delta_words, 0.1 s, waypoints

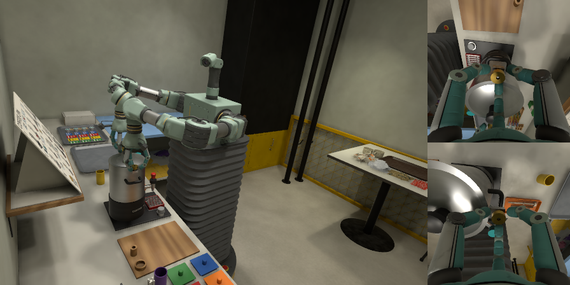R -379 511 1150, -2 100 1, -14 -2 99, 34, tips 0 -25 146, 22 13 146, -22 13 147. L -269 512 981, 2 100 -3, -35 -2 -94, 34, tips 0 25 146, 22 -13 146, -22 -13 146. Base. Camera 1573, 4 35 94, 99 -12 0

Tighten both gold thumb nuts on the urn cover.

R away 1 ccw 53t500500500i500501500m500501500 L right 0 ccw 53 close 1t500499500i500500500m500501500 B500500500
